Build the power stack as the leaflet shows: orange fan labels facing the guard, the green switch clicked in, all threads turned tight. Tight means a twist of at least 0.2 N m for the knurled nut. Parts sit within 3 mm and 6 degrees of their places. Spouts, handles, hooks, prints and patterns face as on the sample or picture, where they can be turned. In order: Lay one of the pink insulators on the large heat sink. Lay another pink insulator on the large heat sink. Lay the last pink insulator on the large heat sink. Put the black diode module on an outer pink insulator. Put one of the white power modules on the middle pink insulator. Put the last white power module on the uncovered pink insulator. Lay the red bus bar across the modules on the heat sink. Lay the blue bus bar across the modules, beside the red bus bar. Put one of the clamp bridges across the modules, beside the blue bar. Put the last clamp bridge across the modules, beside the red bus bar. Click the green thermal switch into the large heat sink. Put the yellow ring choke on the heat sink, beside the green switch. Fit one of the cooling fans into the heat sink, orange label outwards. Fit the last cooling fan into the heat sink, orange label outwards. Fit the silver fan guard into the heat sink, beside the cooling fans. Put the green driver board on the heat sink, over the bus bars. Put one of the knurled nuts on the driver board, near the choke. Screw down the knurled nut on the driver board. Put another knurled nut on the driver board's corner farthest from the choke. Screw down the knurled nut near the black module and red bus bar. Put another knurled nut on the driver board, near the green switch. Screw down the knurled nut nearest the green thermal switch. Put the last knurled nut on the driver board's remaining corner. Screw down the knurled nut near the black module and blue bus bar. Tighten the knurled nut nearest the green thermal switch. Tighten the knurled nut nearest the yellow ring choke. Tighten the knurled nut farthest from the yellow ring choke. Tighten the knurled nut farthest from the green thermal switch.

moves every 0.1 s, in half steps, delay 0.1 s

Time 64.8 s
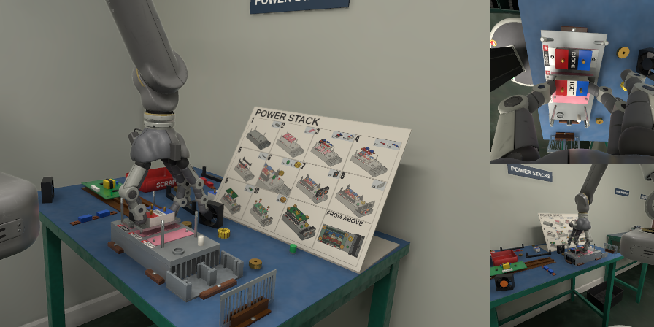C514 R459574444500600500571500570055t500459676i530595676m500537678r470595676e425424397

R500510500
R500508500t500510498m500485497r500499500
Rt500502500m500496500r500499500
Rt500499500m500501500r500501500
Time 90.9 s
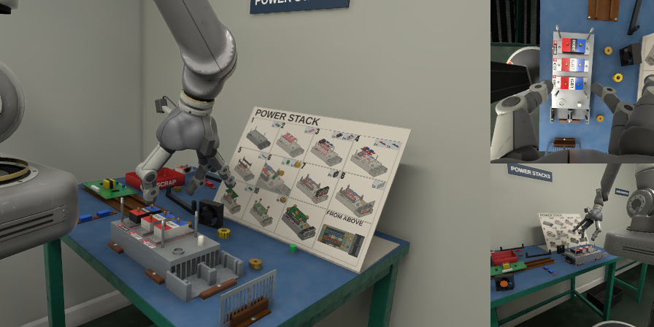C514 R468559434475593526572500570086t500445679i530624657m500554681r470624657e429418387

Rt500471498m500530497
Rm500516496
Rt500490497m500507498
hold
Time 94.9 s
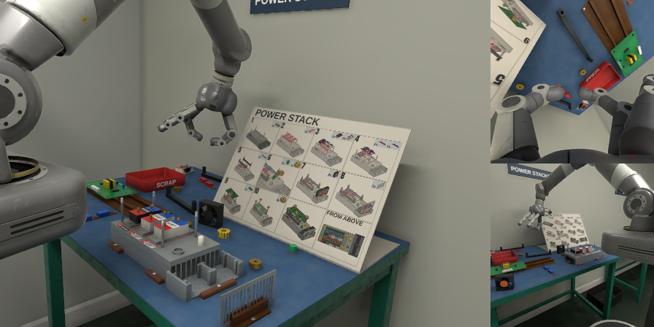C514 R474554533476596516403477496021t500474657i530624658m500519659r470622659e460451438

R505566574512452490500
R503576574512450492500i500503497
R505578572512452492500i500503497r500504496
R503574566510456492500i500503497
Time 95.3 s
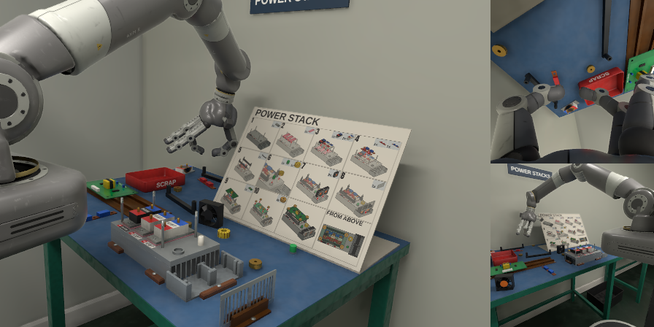C514 R475569550476596514411484457024t500475658i530620661m500522660r470621660e464473453

R501568560510460492500i500503497r500505496
R501556544508472494500i500503497e501586530
R502540526506484496500i500503497e516566510
R504528514504490498500i500506494r500500499e522556500
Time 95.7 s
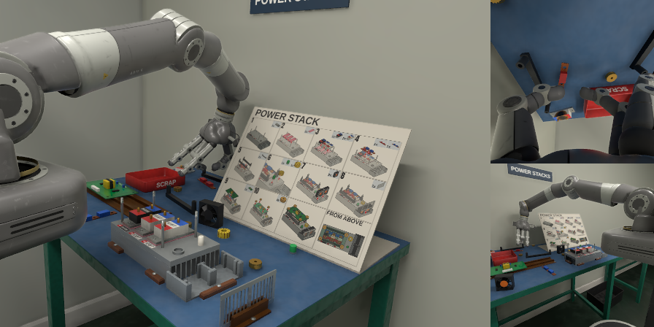C514 R475583561477596513425491434024t500475658i530618663m500523660r470625657e464493461

R500524514504492498500i500507494e522556500
R502524512502496498500e516550496
R504518506i500504497r500501500e508534498
R504510502i500503497e504516496
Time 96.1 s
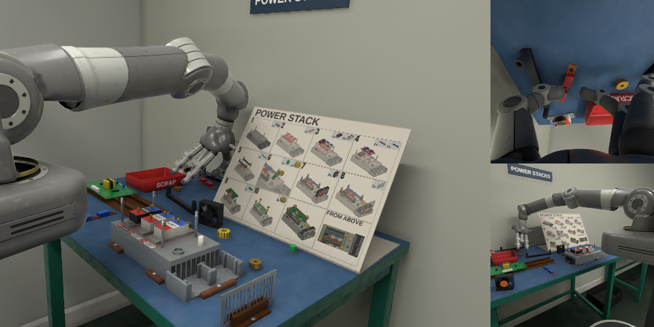C514 R476589564477596513429492430024t500475658i530623659m500523660r470624657e467504461

R500502500502498500500
hold
R500500500500500500500
R500500500
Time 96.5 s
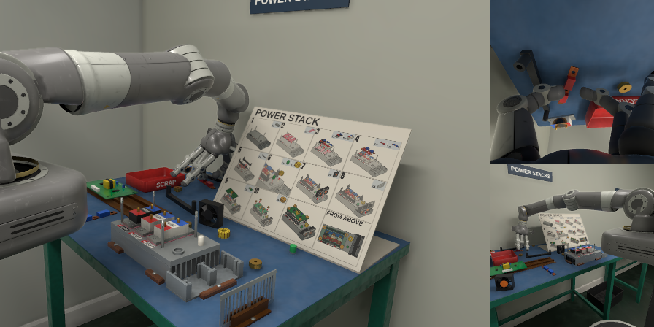C514 R476589564477596514429493430024t500475658i530625657m500523660r470624657e468505460

hold
hold
hold
R500504500
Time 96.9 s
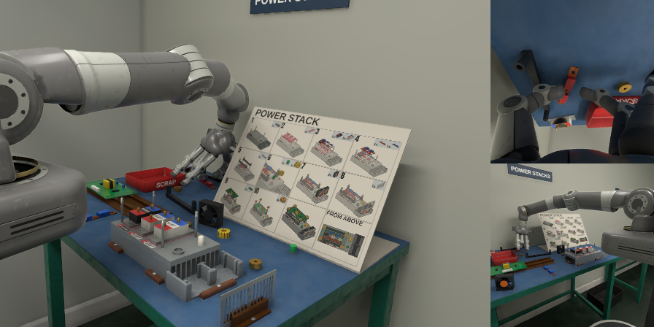C514 R476589564477596514429493430024t500475658i530625657m500523660r470624657e468505460

R500510500
R500520500
R500528500
R500524500
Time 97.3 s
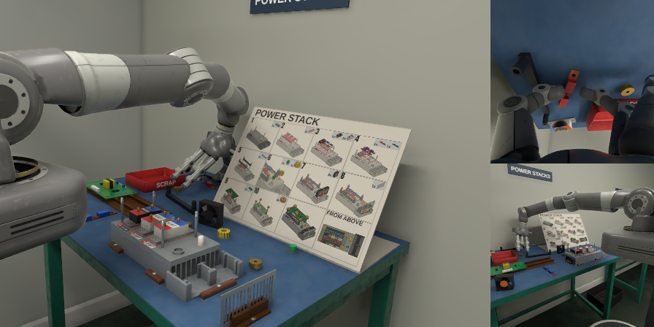C514 R476593564477596514429493430024t500475658i530625657m500523660r470624657e467507461

R500514502
hold
Rt500499500
hold
Rt500504500m500496500
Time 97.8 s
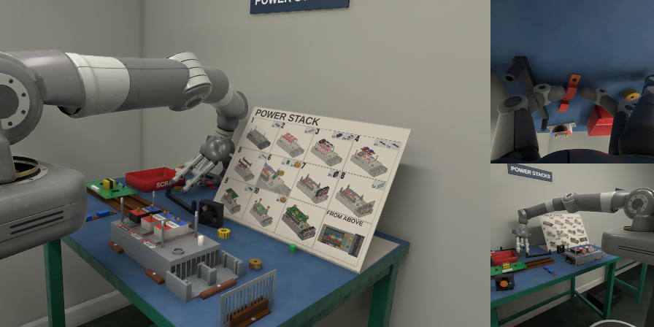C514 R476595564477596514429493430023t500476658i530625657m500523660r470624657e467508461

Rm500495500
Rm500495500
Rt500504500m500495500
Rt500498500m500495500
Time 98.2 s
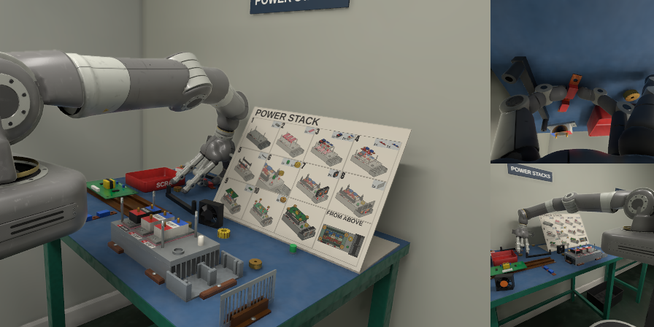C514 R476595564477596514429493430016t500479658i530625657m500518660r470624657e467508461

Rt500501499i500499501m500496498
Rt500505496i500493506m500490493r500497503
Rt500510494m500484490r500493506
Rt500511494i500493506r500490508
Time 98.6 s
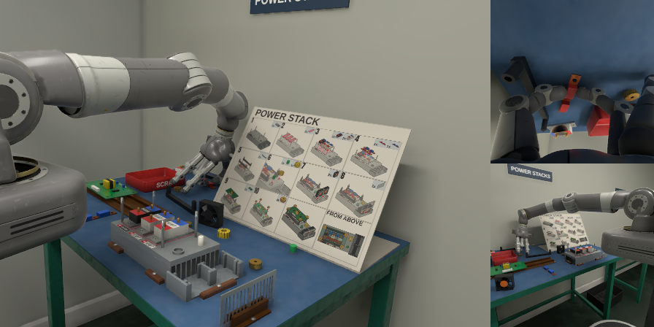C514 R476595564477596514429493430012t500479657i530622660m500515659r470623659e467508461

Rt500512495i500492506m500485493
Ri500492506m500485493r500492506
Ri500492506m500484492r500492505
Rt500511494i500492505m500483491r500492505
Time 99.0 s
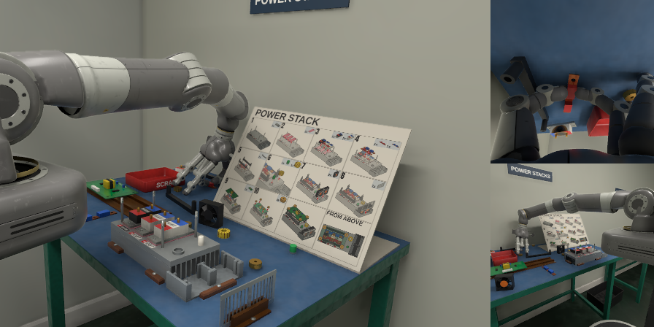C514 R476595564477596514429493430010t500481657i530615665m500515659r470613667e467508461

Ri500492505r500492505
Ri500492505r500492505
Ri500492505r500492505
hold
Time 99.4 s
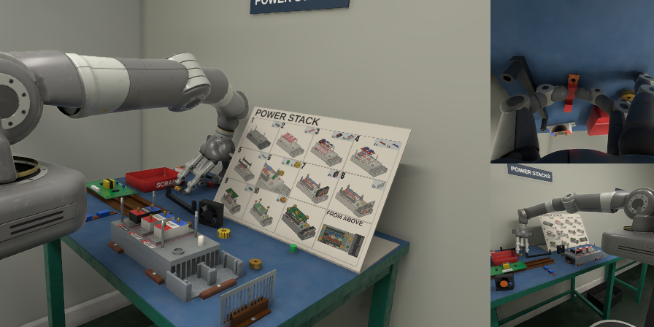C514 R476595564476596513429492430010t500481657i530612667m500515659r470606671e466509462

hold
R502498500
R502488500502500498500
R500466492500506498500i500492505
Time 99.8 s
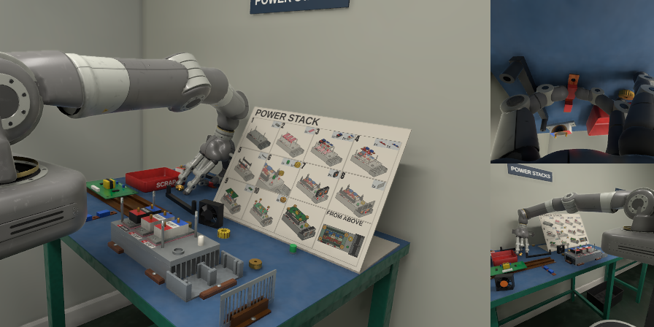C514 R476594564476596513429492430010t500481657i530610668m500515659r470601674e467507461

R496440482496514498500i500492505r500499500
R491422462492528500500i500492505
R487420444488542500500e539402445
R485422430484550498500i500496502m500483492r500497501
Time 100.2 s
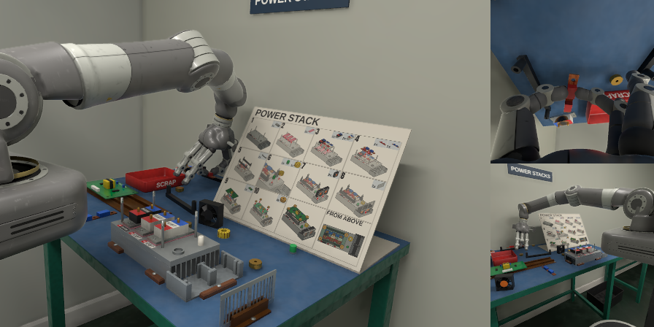C514 R475581558480597513418490444010t500481657i530600674m500515659r470599675e474489452

R481424420482558498500
R479436414482564498500t500512493r500496501
R480456408482568498500
R480476408484570498500i500498500r500498501
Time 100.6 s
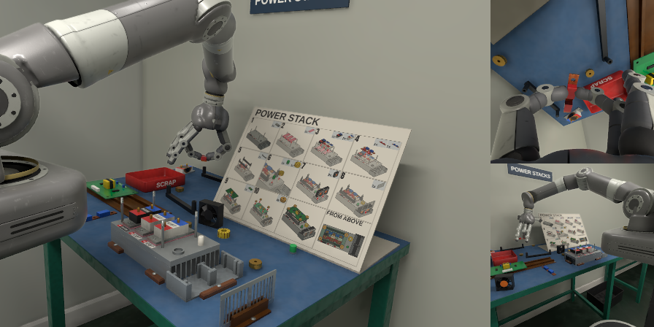C514 R471566540487599509401488488010t500481657i530597676m500514659r470595676e475465438

R480490408486570496500
R480498408486570496500e477434454
R480500410486570494500e473440458
R480500410488570492500
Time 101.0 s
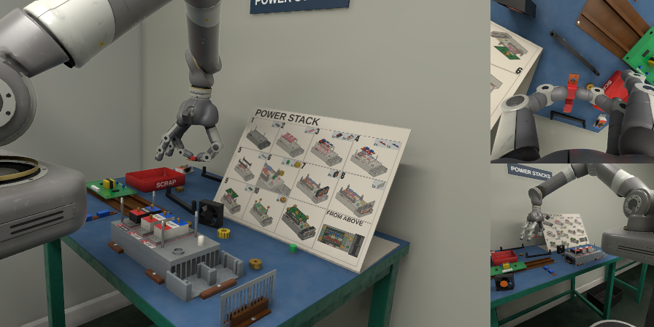C514 R466564519495600504410493542010t500481657i530595676m500514659r470594676e470449426

R480498410490568492500
R478498408492568492500
R480500410494570490500
R480500410496570488500
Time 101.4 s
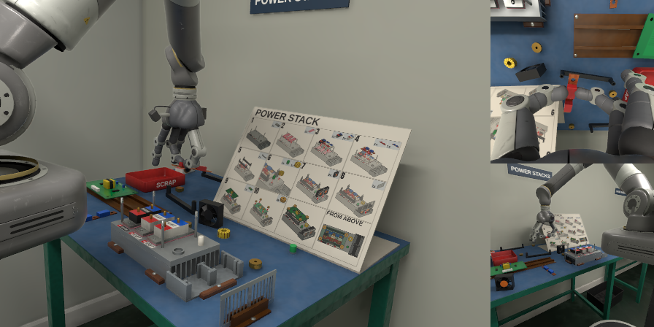C514 R462564498503600499444502583010t500481657i530595676m500514659r470594677e458435418

R480498410496570488500
R480498410498570488500
R480500408498570486500
R480500408500568486500
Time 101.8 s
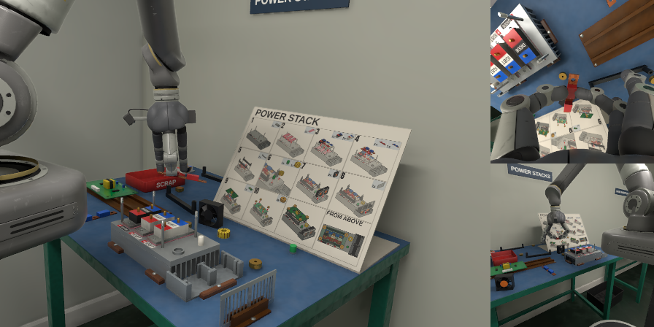C514 R458564477511599494497506600010t500481657i530595676m500514659r470594677e443425410

R480500410502568484500
R480500412504568484500
R479506416504566484500
R483516424504556486500
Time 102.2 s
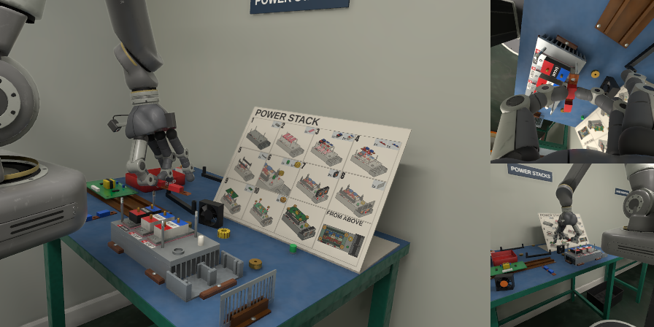C514 R453564457519598490548500588010t500481657i530595676m500514659r470594677e429420402

R489530444504542488500
R493536464502528492500
R496528484500514496500
R498516494
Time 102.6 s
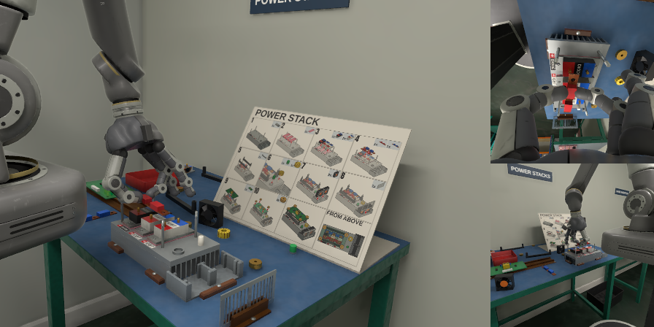C514 R451571446523596487571493570010t500481657i530595676m500514659r470594677e429420404

hold
hold
hold
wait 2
R500500502498496502500
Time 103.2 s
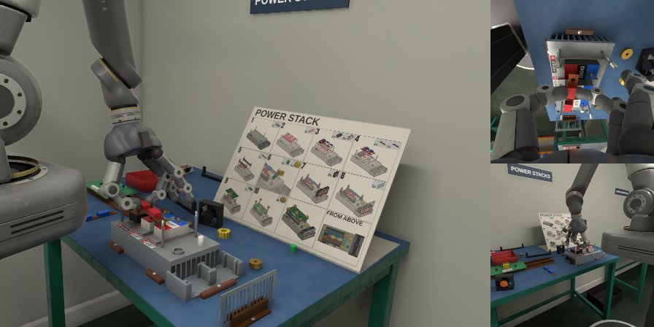C514 R451572445523596487571493570010t500481657i530595676m500514659r470594677e430421404

R502502504494486506500
R502506502494482506500e520506504
R500508500496490504500
R500510500
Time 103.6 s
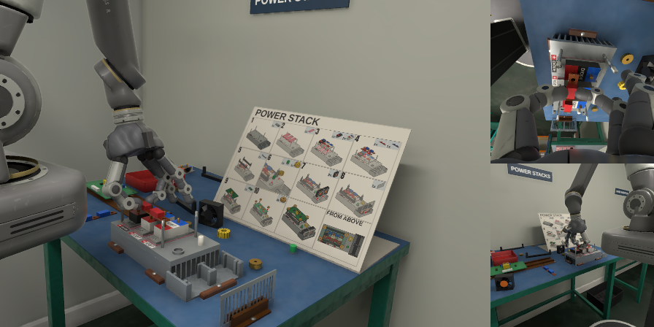C514 R451573446521597485565498576010t500481657i530595676m500514659r470594677e433422406

R500510502
R500510500
R500508498t500508496i500499500m500489495
R500504500t500502499i500499500m500497499
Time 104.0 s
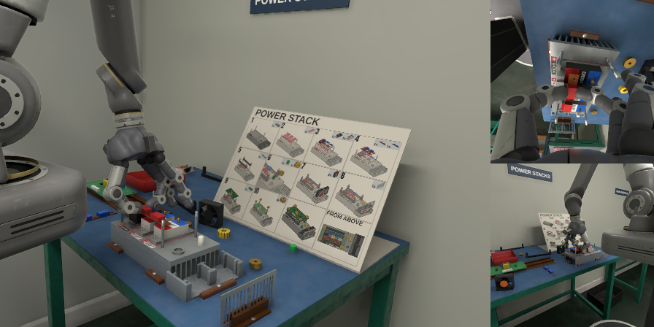C514 R451575446521597485565498576010t500481657i530595676m500514660r470594677e435423408

Rt500499500i500501500m500501500
R500500500t500497500i500501500m500502500
Rm500502499
hold
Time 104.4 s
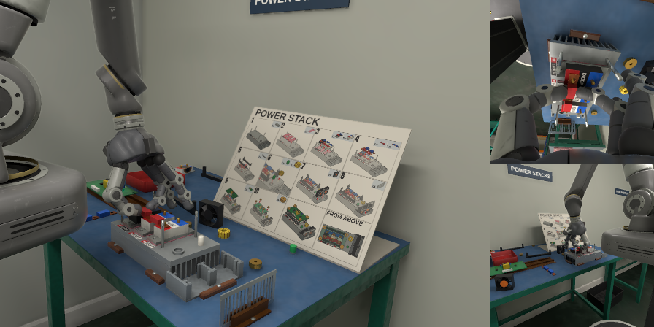C514 R451576446521597485565498576014t500479658i530596676m500517660r470594677e435423408

hold
Rt500501500i500508496m500501500r500509496
Ri500518490r500519490
Ri500520488m500501501r500519489
Ri500518488r500515490
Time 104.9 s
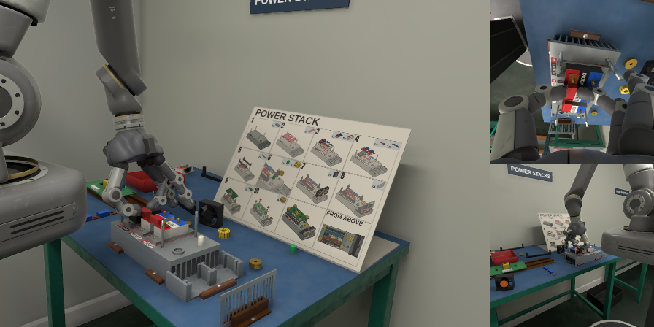C514 R451576446521597485565498576016t500478658i530607670m500518659r470607671e435423408

R500498500r500511492
R500490500
R498480500500498500500t500498500m500502500
R496462504500494502500i500502498r500502498
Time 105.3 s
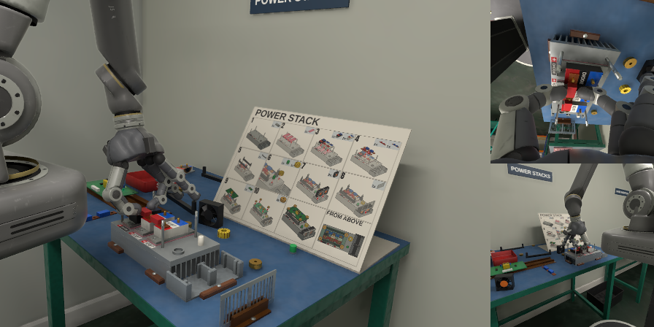C514 R451574446521597485564498577016t500479658i530621660m500518660r470621661e433422406

R490452510500488504500i500503498r500503497
R476460522498474508500i500503497r500504497
R463474535496460510500
R451488547494448514500i500501499
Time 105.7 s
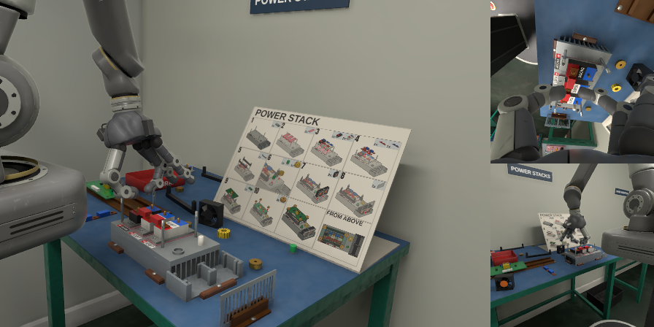C514 R447565449519597487552501586020t500477658i530623658m500520660r470622660e427419399

R445498553494440516500
R443500553496436516500
R441504555498436516500
R441512555500436516500
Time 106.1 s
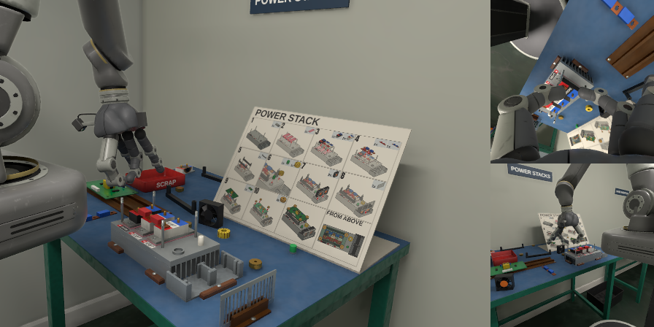C514 R434564461513599491506508599020t500477658i530624657m500520660r470624657e431421405

R441526555500434516500
R441544555502434514500
R443560553504436512500e553546577
R445568551504440512500
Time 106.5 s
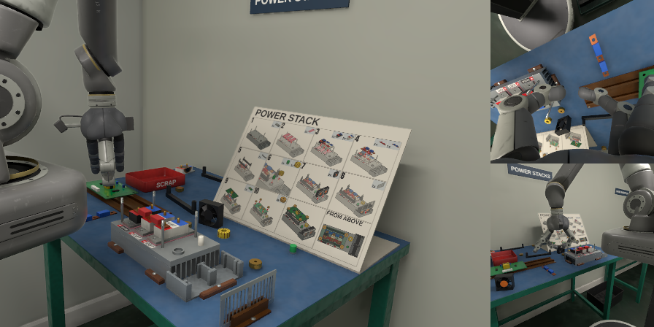C514 R421572474506600495456507589020t500477658i530624657m500520660r470624657e441429420

R451570545506446510500
R463564533506460506500
R478550520504474504500
R492528510
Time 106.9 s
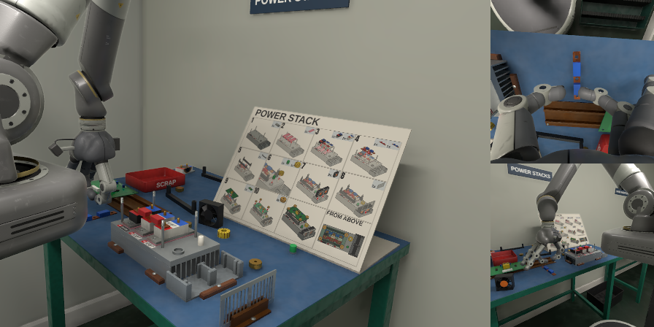C514 R411587483501600499426502567020t500477658i530624657m500520660r470624657e445440435

R500512502502498502500
R498504498
hold
hold
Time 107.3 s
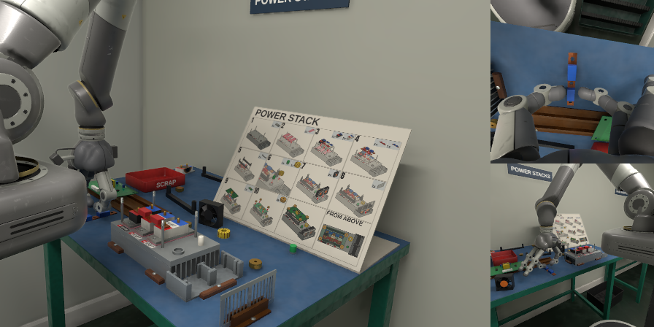C514 R410590483500600500424500565020t500477658i530624657m500520660r470624657e445441437

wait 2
R502502500
R502506500500498500500
R500512498
R500518498
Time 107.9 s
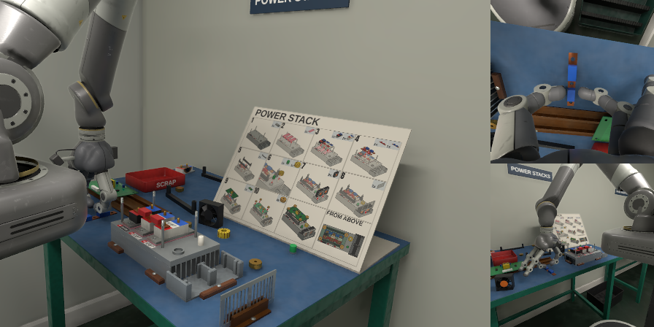C514 R410591483500600500423500564020t500477658i530624657m500520660r470624657e445442437

R500522500
R500522500
R500514500
R500506500
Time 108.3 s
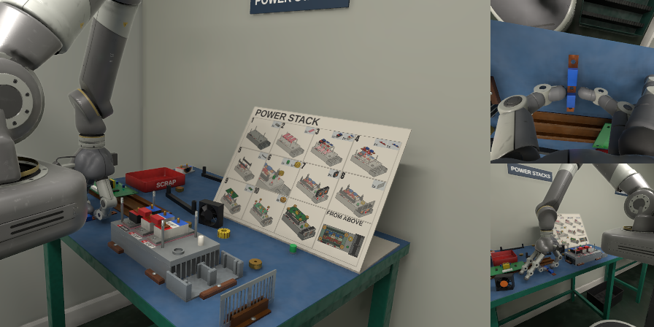C514 R410595483500600499424500564020t500477658i530624657m500520660r470624657e445444441

hold
R500500500
Rt500504500m500496500
Rt500505500m500495500
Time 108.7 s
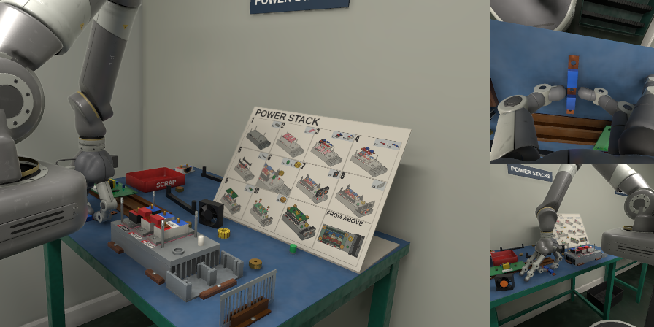C514 R410596483500600500423500564019t500477658i530624657m500520660r470624657e445444441

Rt500505500m500495500
Rt500504500m500495500
Rt500503500m500495500
Rt500503500m500495500
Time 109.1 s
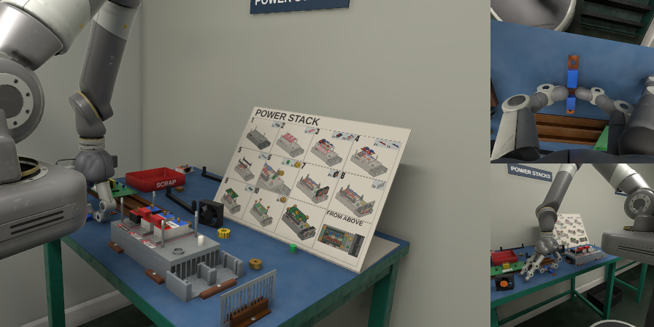C514 R410596483500600500423500564008t500482658i530624657m500514661r470624657e445444441

Rt500499499m500498499
Rt500501498i500497503m500496497r500497503
Rt500502498i500493506m500495497r500493506
Rt500504498i500493506m500495497r500493506
Ri500492506r500492506
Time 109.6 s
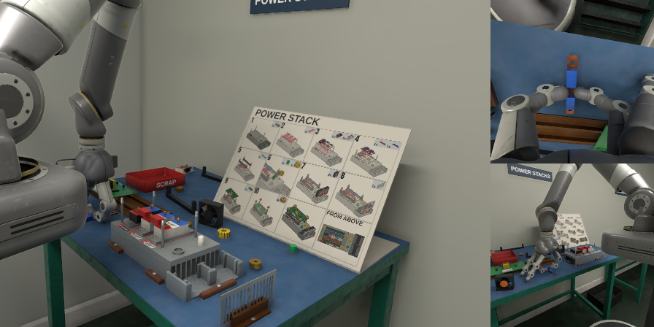C514 R410596483500600500423500564008t500481658i530619661m500513660r470620661e445444441

Ri500492506r500492506
Ri500492506r500492506
Ri500492506r500492506
R502500498
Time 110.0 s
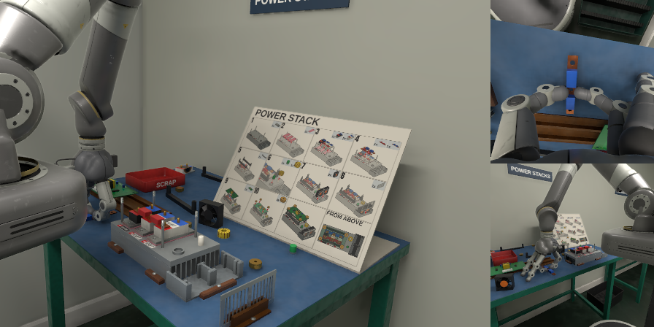C514 R410595483499600501423499564008t500482658i530615665m500513660r470616664e445444440

R502498498i500492505r500492505
R502496498
R504490496498502498500i500493505r500493505
R510468492498508498500i500492505r500492505
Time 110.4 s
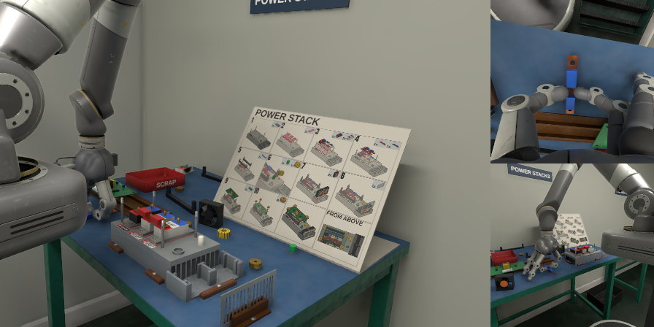C514 R410594483499600500424499565008t500482658i530609669m500513660r470610669e445443439

R516442488498516498500
R532426477498530500500i500498501r500497501
R551418465496546502500i500498501r500497501
R565418455494558504500i500498501r500497501
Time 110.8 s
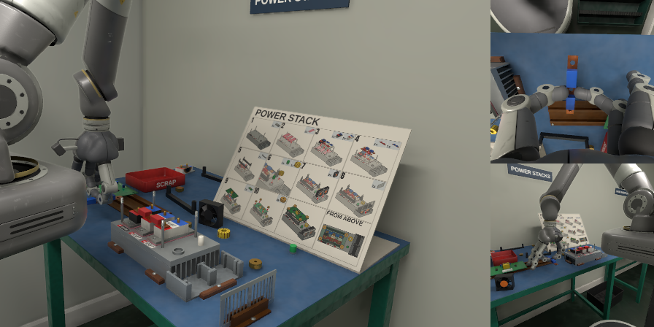C514 R418579478499600499441500581008t500482658i530604672m500513660r470603672e445432423

R571424451494566504500
R573442449492568502500e481462414
R573460449492568502500
R575482449492568502500i500498501r500499501
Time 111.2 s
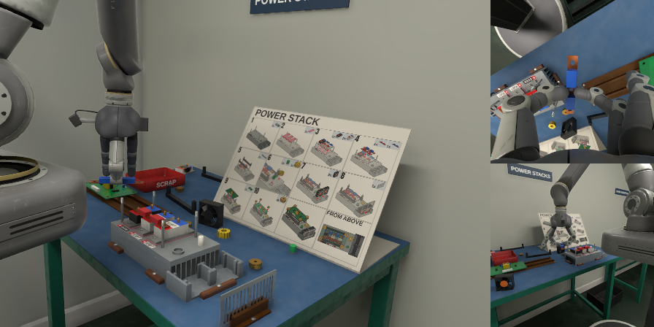C514 R434565467496600496488503599008t500482658i530602673m500513660r470601673e441423403

R573494449490568502500
R573500449490568500500
R573502449490566498500
R569506449490562498500
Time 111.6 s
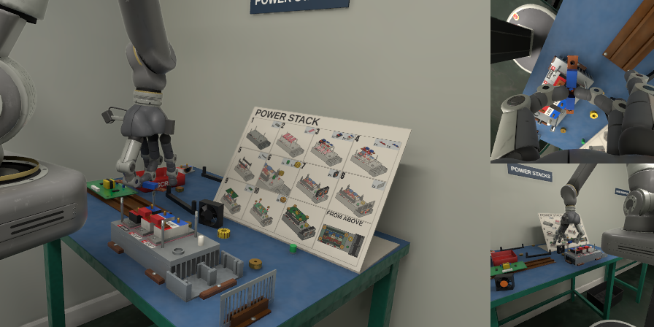C514 R450565455492599493540510591008t500482658i530601674m500513660r470600674e439421397

R565512455490558498500
R551526467492546498500
R532536477494530498500
R516530488498514498500
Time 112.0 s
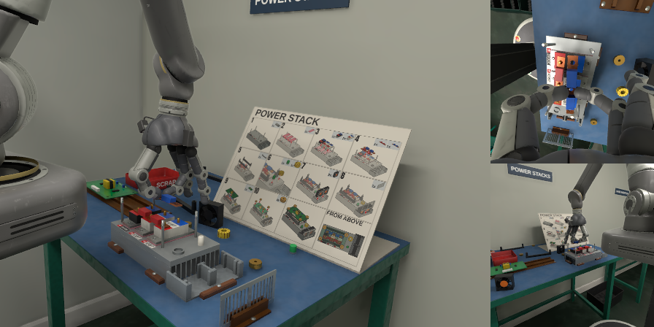C514 R461570447490599490569514571008t500482658i530601674m500513660r470600674e445423398

R506518496500504498500
hold
hold
hold
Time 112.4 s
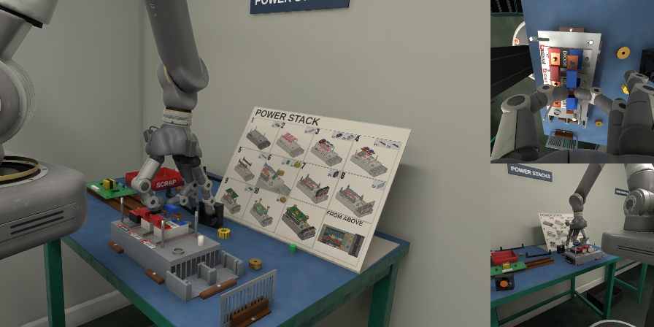C514 R462573447490599490571514569008t500482658i530601674m500513660r470600674e447424399

hold
R500500500
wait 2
R500502500498500504500
R502502502496500506500
R502506502
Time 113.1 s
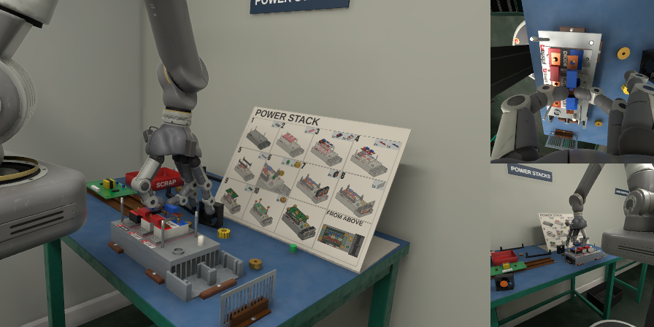C514 R462573447489599489570516569008t500482658i530601674m500513660r470600674e449425400

R500510500
R500512500
R500510500
R500506500
